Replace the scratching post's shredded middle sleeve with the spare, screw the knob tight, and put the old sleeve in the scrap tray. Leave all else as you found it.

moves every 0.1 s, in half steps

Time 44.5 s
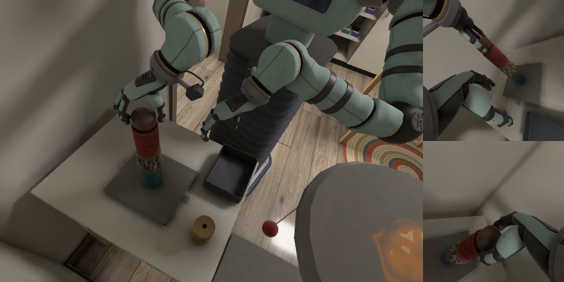C552 R478590330502600498400501496056t513505605i518573605m504574605e487556405 L521599334500600500589500546070t513502605i518419605m504420605e613571328

R503498503504598501500
R504498504504580501500
R506498508504542501500e555458464
Re522490488
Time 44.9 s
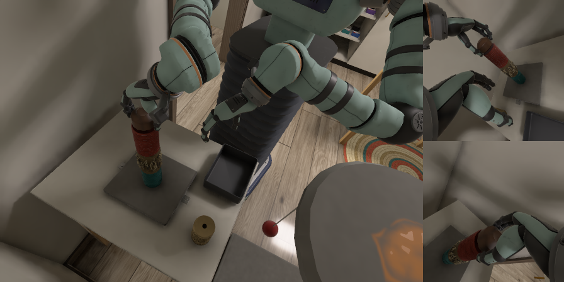C552 R478590329500600499413501549056t513505605i518573605m504574605e504547393 L521599334500600500589500546070t513502605i518419605m504420605e613571328

hold
hold
hold
hold
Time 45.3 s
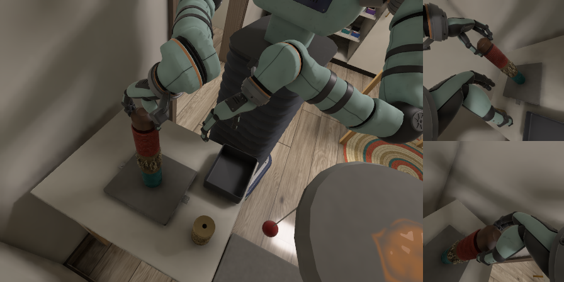C552 R478590330500600500413500550056t513505605i518573605m504574605e504547393 L521599334500600500589500546070t513502605i518419605m504420605e613571329

R500496503
hold
hold
hold
Rt500504500i500496500m500496500
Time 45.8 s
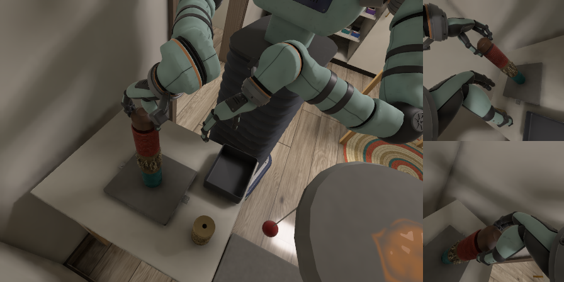C552 R478590329500600500413500550056t513505605i518573605m504574605e504546393 L521599334500600500589500546070t513502605i518419605m504420605e613571329

R500496506500498500500i500495500m500495500
R500496506500496500500t500504500
R502496507500494500500t500504500i500496500m500495500e487504504
R503496506500486500500t500504500i499500500
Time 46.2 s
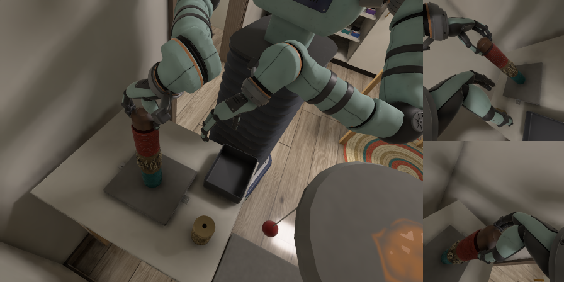C552 R478590330500600500411500546048t513508605i518570605m504568605e503547393 L521599334500600500589500546070t513502605i518419605m504420605e613571329

R501496504500474500500t500506500i500496500m500499500
R499496504500444500500t501520497i499486498m500494499
R500496506499414499500t502533491i500477495m500489497
R502496507499400499500t502537489i499476495m500487497
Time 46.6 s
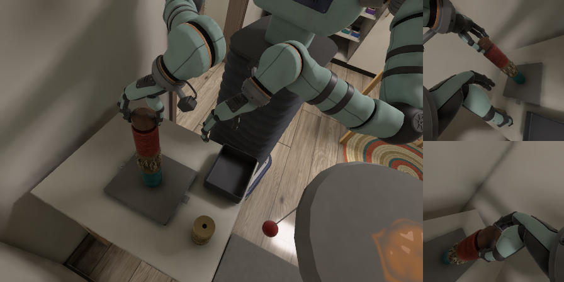C552 R478590329500600500400500499044t514511605i518568605m503568605e493556402 L522599334500600500589500546070t513502605i518419605m504420605e613571328

R500496506500398500500t501534490m500486497
R500496506500398500500t500528493i499480496m501488498
R500496506500396500500t499522495i500484497m501491498
R500496506500398497500t498515498i500488499m501493499
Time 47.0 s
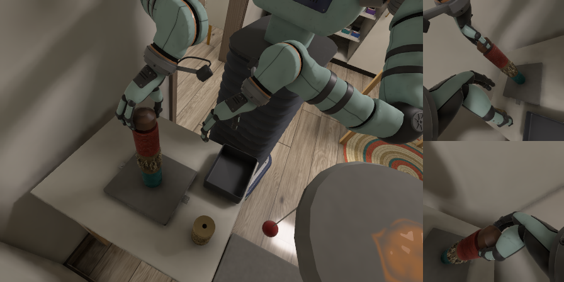C552 R478590329499600500423500436044t514512605i518568605m503568605e475557416 L521599334500600500589500546070t513502605i518419605m504420605e613571329

R500498506500398497500t497510498i499490499m500494499
R500496506499396499500t498507499i499492499m500495499
R499496504499398499500t498505499i499493499
R499496504500398497500i500491499m501493499
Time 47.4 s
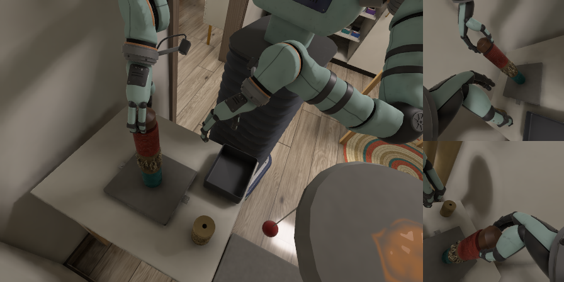C552 R478590330499600501500501400046t512511604i518570605m503570605e467555425 L521599334500600500589500546070t513502605i518419605m504420605e613571329

R499496504500398497500t500511499i500488499m501491499
R497496503499400499500t501519497i499483498m501489498
R499496501499400499500t502522496i499482498m501488498
R500496503500400500500
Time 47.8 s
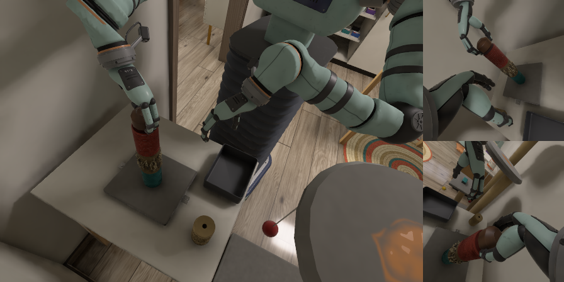C552 R478590330500600500569500428044t512511604i518568605m504568605e470551419 L521599334500600500589500546070t513502605i518419605m504420605e613571329

R499496501500406500500t501520497i499485498m500490498
R500496503500440500500t501518497i499487498m500491498
R501496504500478500500t500516497i499488498
Rt500515498i499490499m501494499
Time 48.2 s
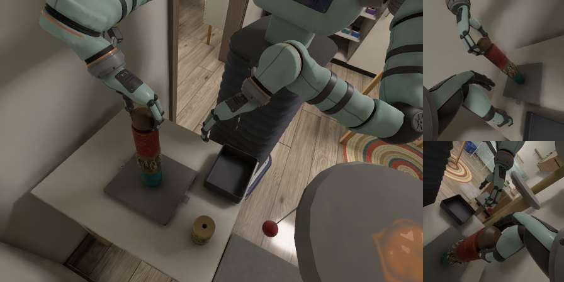C552 R478590330500600500591499458044t512510604i518567605m503567605e479544406 L521599334500600500589500546070t513502605i518419605m504420605e613571329

Rt500513498i499491499
Rt500511499i500493499m500495499
Rt500504500i500497500m500498500
R500496503500502500500t500499500i500500499m499500500
R501496504500504500500t500499500i500501500m500501500
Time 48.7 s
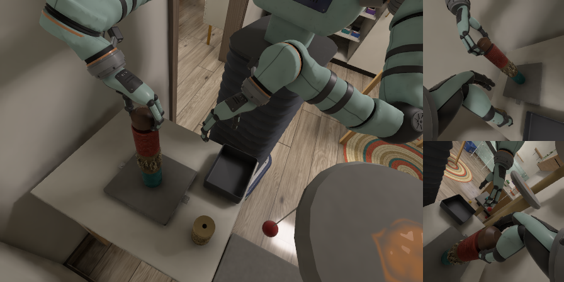C552 R478590330500600500590500457047t512509604i518568605m503568605e479544406 L521599334500600500589500546070t513502605i518419605m504420605e613571329

R501498504500510500500t500498500i500502500m500502500
R500498503500544500500t500498500m500502500
R500498503500582500500t500496500i500504500m500504500
R500496506499602499500
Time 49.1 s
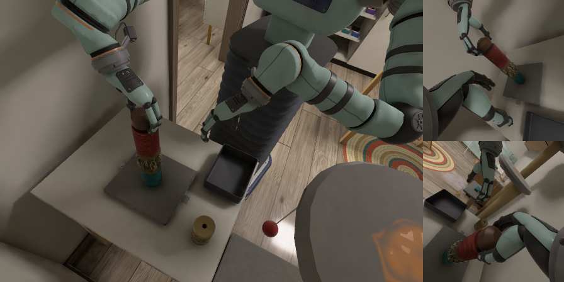C552 R478590329499600501571501430052t512507604i518571605m503571605e472550415 L521599334500600500589500546070t513502605i518419605m504420605e613571328

R502496507496606499500t501498500
R503496506494604497500t501500500e475516546
R504498501496604496500i499500500
R503498500499604496500
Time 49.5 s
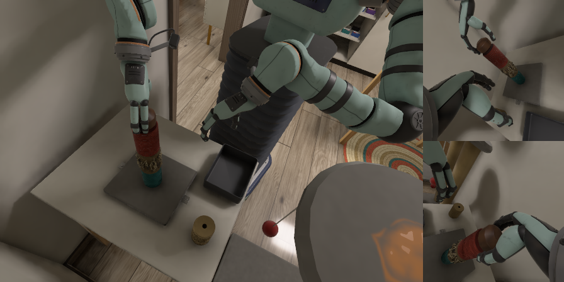C552 R478590330500600499500499400056t513505604i518574605m503573605e466553426 L521599334500600500589500546070t513502605i518419605m504420605e613571329

R503496500499606499500
R503496500500606500500
R503496500501606499500
R501496501501606499500
